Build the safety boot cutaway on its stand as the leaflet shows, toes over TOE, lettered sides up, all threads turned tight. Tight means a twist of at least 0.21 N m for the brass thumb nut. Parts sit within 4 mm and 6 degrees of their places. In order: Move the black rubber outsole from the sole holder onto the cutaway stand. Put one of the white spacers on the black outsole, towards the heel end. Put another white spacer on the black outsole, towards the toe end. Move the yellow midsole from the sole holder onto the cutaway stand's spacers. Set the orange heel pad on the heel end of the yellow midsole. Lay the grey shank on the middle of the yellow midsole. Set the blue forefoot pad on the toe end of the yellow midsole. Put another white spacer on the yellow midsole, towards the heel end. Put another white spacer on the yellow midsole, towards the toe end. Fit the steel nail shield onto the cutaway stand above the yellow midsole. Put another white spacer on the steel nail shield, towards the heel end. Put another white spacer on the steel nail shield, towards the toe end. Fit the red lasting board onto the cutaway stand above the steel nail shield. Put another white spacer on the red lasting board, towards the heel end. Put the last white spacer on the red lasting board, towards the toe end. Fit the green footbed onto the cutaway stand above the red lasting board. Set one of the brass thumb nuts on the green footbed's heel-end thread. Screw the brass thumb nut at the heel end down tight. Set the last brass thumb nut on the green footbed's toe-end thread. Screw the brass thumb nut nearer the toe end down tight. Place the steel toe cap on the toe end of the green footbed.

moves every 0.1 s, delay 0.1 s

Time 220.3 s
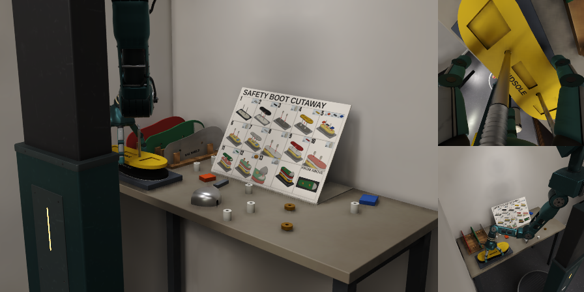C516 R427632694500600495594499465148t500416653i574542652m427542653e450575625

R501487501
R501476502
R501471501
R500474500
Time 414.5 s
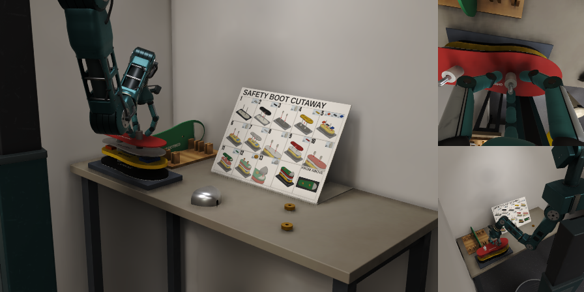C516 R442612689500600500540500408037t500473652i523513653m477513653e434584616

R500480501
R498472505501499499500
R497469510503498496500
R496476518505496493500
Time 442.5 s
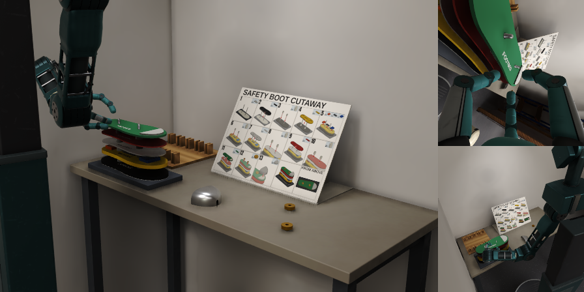C516 R419601687588547511547422458046t500469652i527516653m473515653e409581620

R539484480517518514500
R549486476514522512500
R555491474510524510500
R557496473506526507500
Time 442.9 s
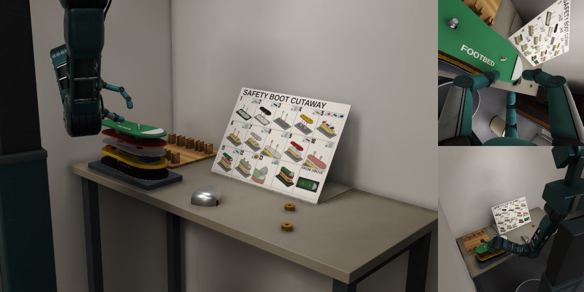C516 R431596680579561506548443433046t500469652i528516653m473516653e418585612

R558501474503526505500
R558506475500526505500
R558510476498526505500
R558513477498525505500
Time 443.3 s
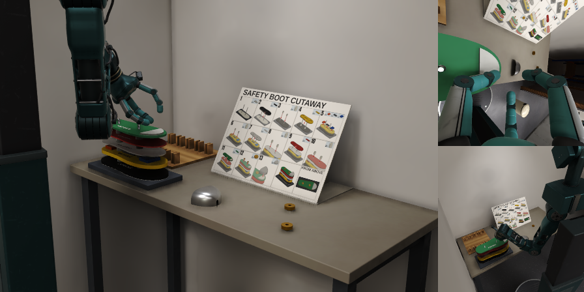C516 R457596667569570481523454414046t500469652i528516653m473516653e426586610

R559515478498524506500
R558518479499523507500
R558520479499522507500
R557522478501520507500
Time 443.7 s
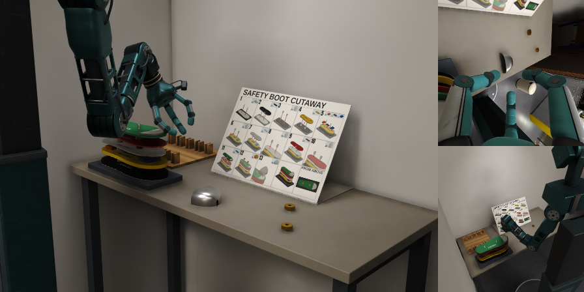C516 R480602657551575457496452412046t500469652i528516653m473516653e434585613

R557523477503519507500
R556524476506518507500
R555525475508518507500
R554526473511518507500
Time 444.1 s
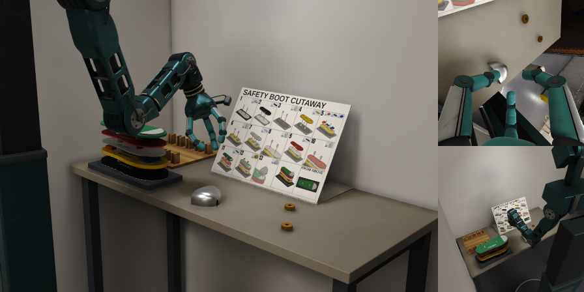C516 R503612648528581449476454414046t500469652i528516653m473516653e446583614

R553526473513518506500
R553525471515519505500
R552525470517520503500
R552523468520521501500
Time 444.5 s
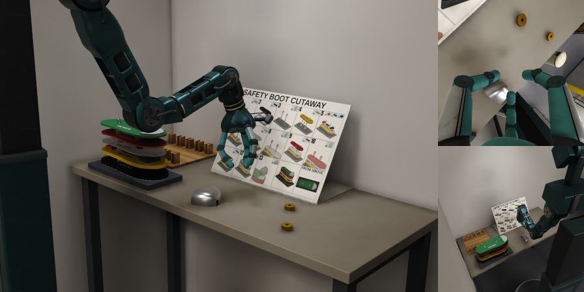C516 R521621638510589456460463416046t500469652i528516653m473516653e459580610

R551522467521522499500
R548519467521522497500
R542518470519520496500
R530516479514515497500
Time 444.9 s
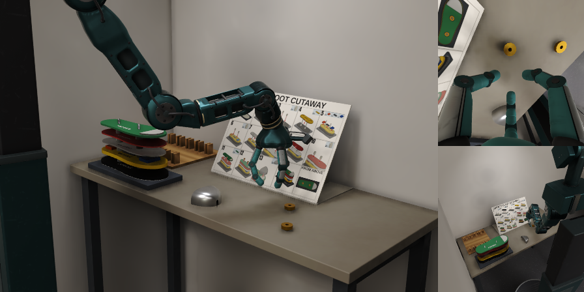C516 R544632624497599485433487427046t500469652i528516653m473516653e470576602

R518513488509509497500
R508508496504504498500
R503504499
R502501501500501499500
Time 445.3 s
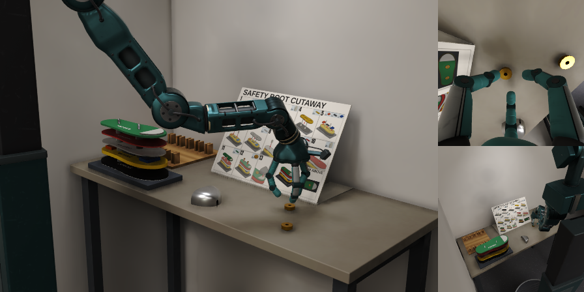C516 R553637617499600500422499438046t500469652i528516653m473516653e475574597

hold
hold
hold
hold
R500504504500499500500
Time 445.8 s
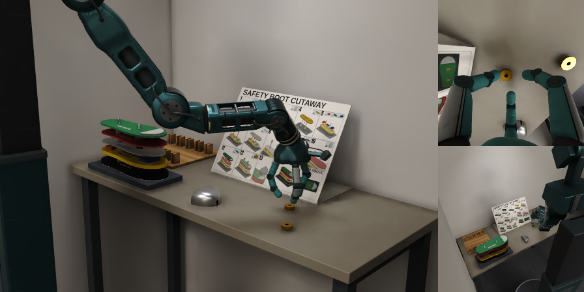C516 R554638618500600500421500438046t500469652i528516653m473516653e475574597

R500509508
R501514508500499500500
R500516505
R500516502
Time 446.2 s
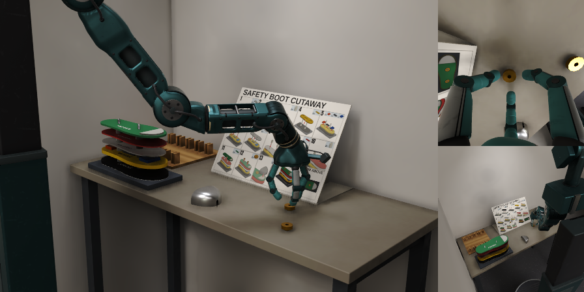C516 R554641620500600500422500438046t500469652i528516653m473516653e476573598

R500514501
R500508500
R500503500501500499500
hold
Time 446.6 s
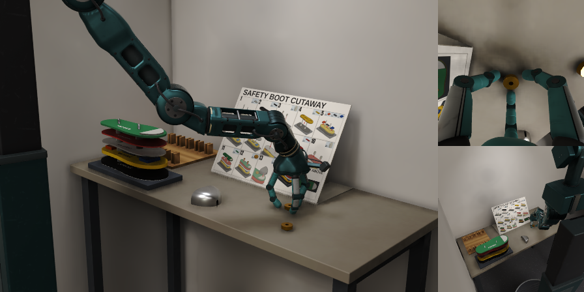C516 R554646620500600500422500437046t500469652i528516652m473516653e477572598

hold
Rt500503500i498499500m502499500
Rt500505500i496498500m504497500
Rt500505500
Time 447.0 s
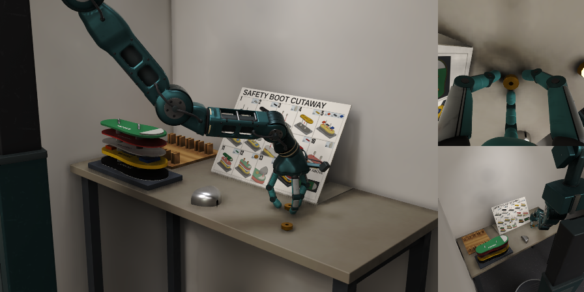C516 R554646620500600501422501437044t500470652i527516652m474515653e477572598

Rt500505500i496498500m504497500
Rt500505500i496498500m504497500
Rt500505500i496498500m504497500
Rt500505500i496498500m504497500
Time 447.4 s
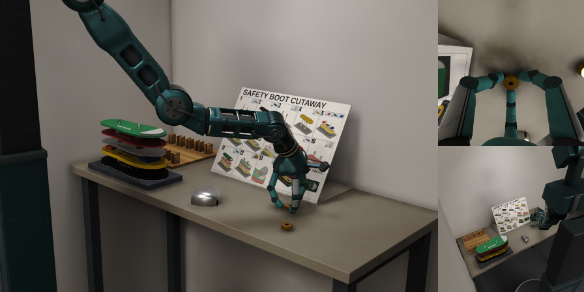C516 R554646620500600500422501437034t500476652i523513652m478513653e477572598

Rt500505500i496498500m504497500
Rt500505500i496498500m504497500
Rt500501500i499500500m501499500
Rt500506497i492495496m509495496
Rt500512493i484491491m516491491
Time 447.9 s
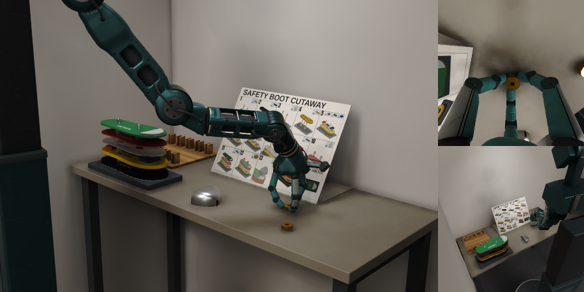C516 R554646620500600501422501437026t500481653i520511653m481511653e477572598

R500499500t500517491i479488488m521488487
R500490500i480489489m520488488
R500480501t500515493
R498474503500499500500
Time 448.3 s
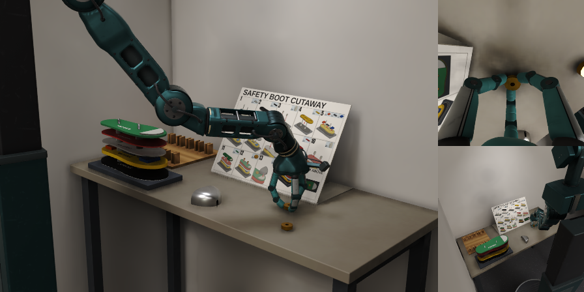C516 R554646620500600500422500437023t500483652i518511652m483510652e476573598

R494474506500497501500
R485475515500493503500
R476477526500488504500
R466479537500484505500
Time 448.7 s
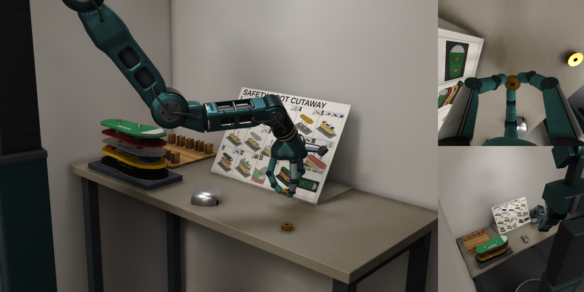C516 R551635623499600501425500434023t500483652i518511652m483510652e473574599

R460481542500481504500
R457482544500479504500
R456483544500478503500
R457483544501478503500
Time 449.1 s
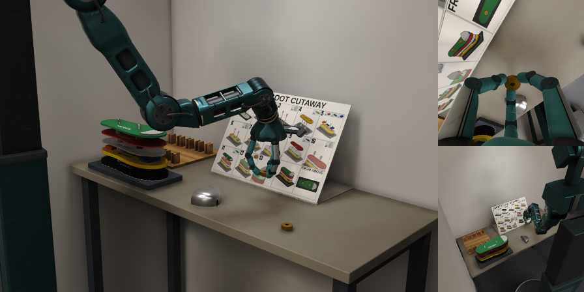C516 R535627639494600499444496417023t500483652i518511652m483510652e467577604

R456484543501478502500
R455483542502478502500
R454483541502477501500
R453482540502477501500
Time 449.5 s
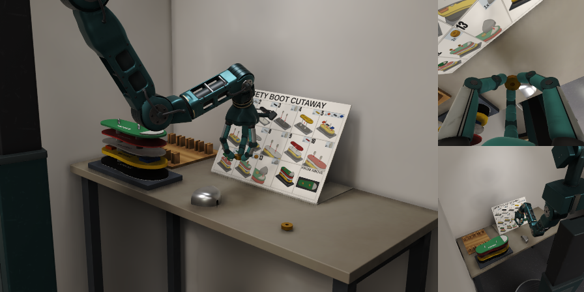C516 R517620657492600498473496404023t500483652i518511652m483510652e462579609

R453482540502477500500
R453482539503477500500
R452482537503477500500
R450482536503477500500
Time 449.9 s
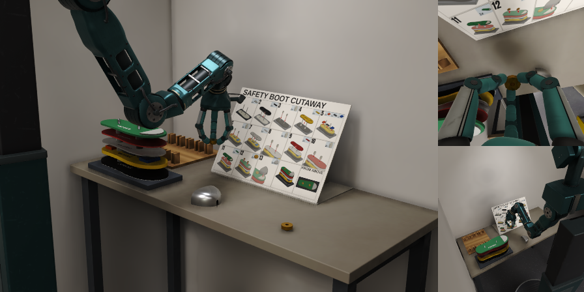C516 R498613673493600498506498400023t500483652i518511652m483510652e457579616

R449481534503477499500
R448481533502477499500
R447481531502476499500
R446481529502476500500
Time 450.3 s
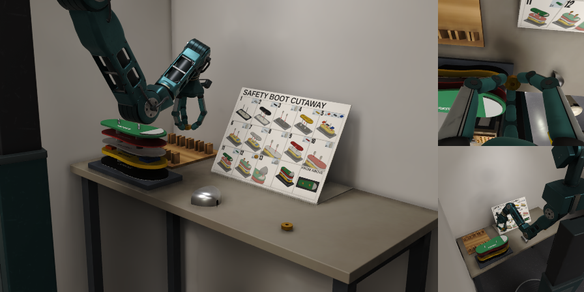C516 R477605687495600499538501407023t500483652i518511652m483510652e452577624

R445481526502476500500
R445482524501476499500
R443482522501476499500
R442483519501476499500
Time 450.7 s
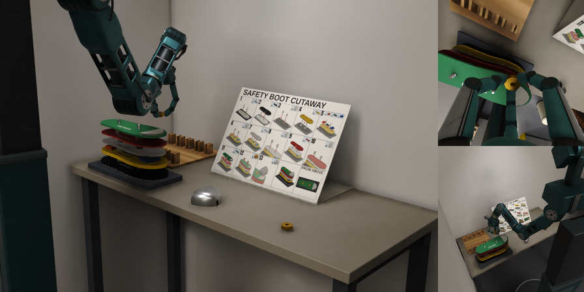C516 R455597698497600500567502426023t500483652i518511652m483510652e446574633

R441485516501476499500
R447490512500478499500
R456496509500481499500
R470503505500487499500
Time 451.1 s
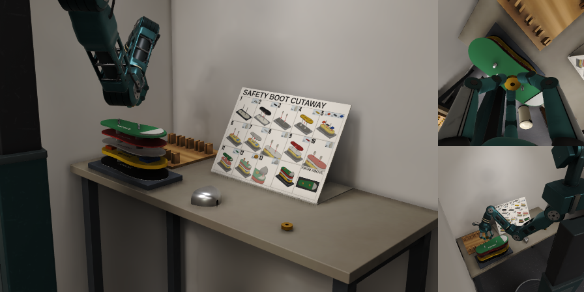C516 R434592705499600501586501449023t500483652i518511652m483510652e437570642

R483507503500493500500
R494506501500497500500
R498503500t500514493i480489489m520490489
hold
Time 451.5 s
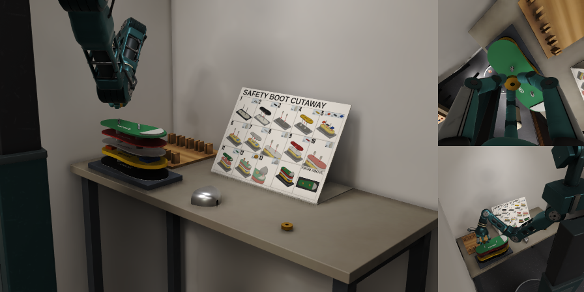C516 R423594707501600500593499464022t500483652i518511652m483510652e433569644

Ri480489489m520490489
Ri480489489m520490489
Ri480489489m520490489
Ri480489489m520490489
Ri480489489m520490489
Ri480489489m520490489
R500500500i480489489m520490489
R500501500i480489489m520490489
R500508501i480489489m520490489
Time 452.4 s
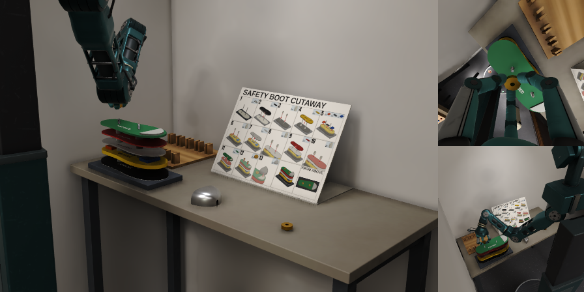C516 R423594707501600500593500464023t500483652i518511652m483510652e433569644

R500516502i480489489m520490489
R501520502i480489489m520490489
R501520501i480489489m520490489
R500517500i480489489m520490489
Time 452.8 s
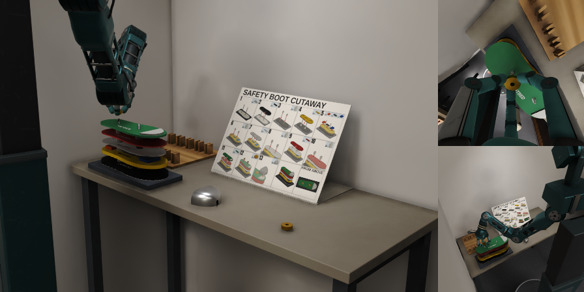C516 R423600708501600500593499464023t500483652i518511652m483510652e433570642

R500513500i480489489m520490489
R500510500i480490489m520490489
R500509500i480490489m520490489
Ri480490489m520490489
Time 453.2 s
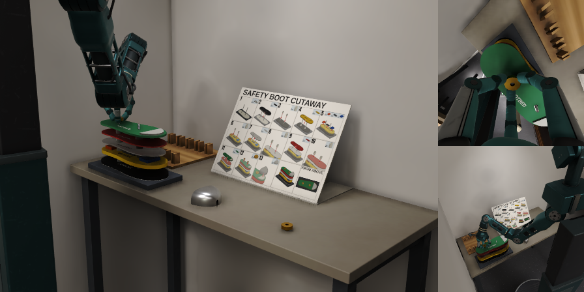C516 R423605708501600500593500464023t500483652i518511652m483510652e433572640

Ri480490489m521490489
Ri480490489m521490489
Ri480490489m521490489
R500502500500501500500i480490489m521490489
R500502500500506500500i480490489m521490489
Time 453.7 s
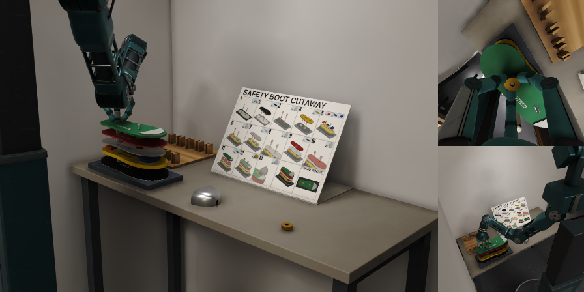C516 R423606708501600500593500464022t500483652i518511652m483510652e433572640

R500502500500513500500i480490489m521490489
R500502500500522500500i480490489m521490489
R500502500500529500500i480490489m521490489
R500502500500536500500i480490489m521490489
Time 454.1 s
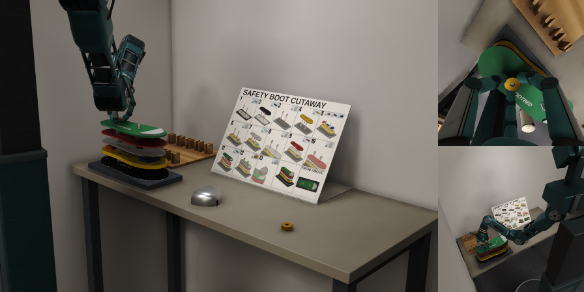C516 R423606708500600501583500445022t500483652i518511652m483510652e432573638

R500502500500539500500i480490489m521490489
R500502500500537500500i480490489m521490489
R500502500500532500500i480490489m521491489
R500502500500525500500i480490489m521491489
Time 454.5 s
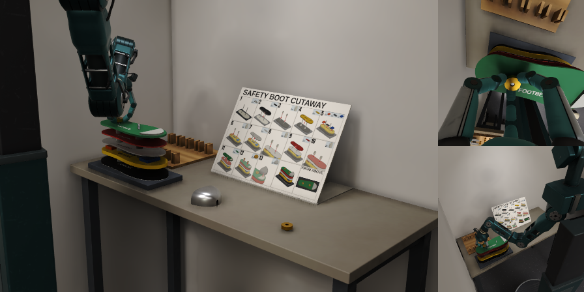C516 R423606708501600500551500414022t500483652i518511652m483510652e429576633

R500502500500518500500i480490489m521491489
R500502500500510500500i480490489m521491489
Ri480490489m521491489
Ri480490489m521491489
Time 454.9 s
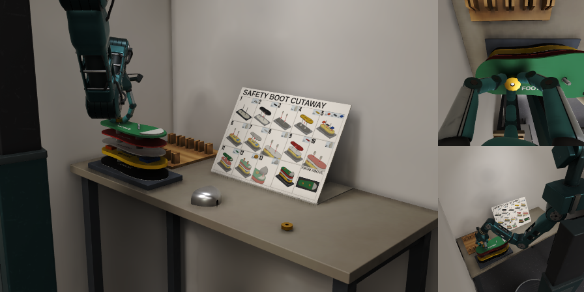C516 R423606708500600500526500404022t500483652i518511652m483510652e427577632

Ri480490489m521491489
Rt500510495i484492492m516493492
Rt500504499i494497498m506497498
R500502499499500500500t500499500i501500500m499500500
Rt500499500
Rt500498500i501501500m499501500
Ri502501500m498501500
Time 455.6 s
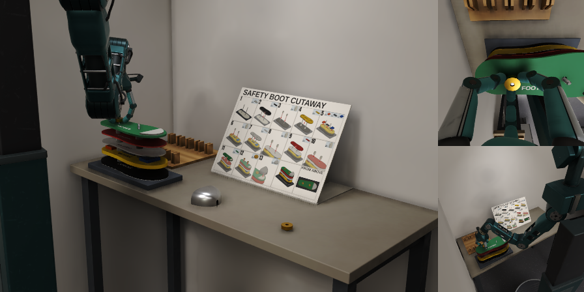C516 R423606708500600500526500403026t500480652i520511652m481511652e427577632

Rt500494500i504502500m496503500
Rt500494500i505503500
Rt500495500i502501500
hold
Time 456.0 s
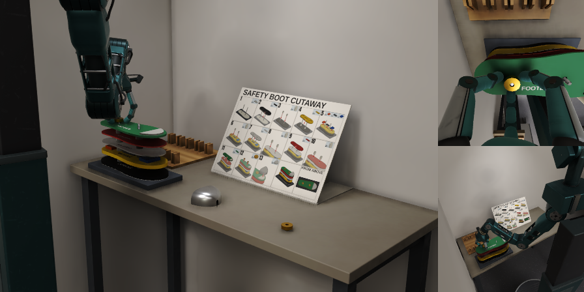C516 R423606708500600500526499403035t500475652i523513652m478513652e427577632

Rt500499500
hold
R500499500
R500492500
R500486500
R500489500
